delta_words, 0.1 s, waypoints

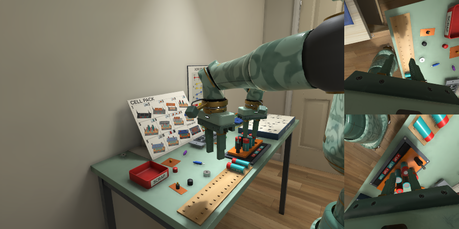R 326 285 784, -5 100 6, -98 -3 -20, 33. L 113 232 506, 1 100 0, -39 0 92, 42. Base. Camera 388, -1 22 97, 100 5 0

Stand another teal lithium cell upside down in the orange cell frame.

R left 17 up 4 near 40 tipaway 4 ccw 12 tipleft 3 L left 40 near 56 tipright 1 B500500500
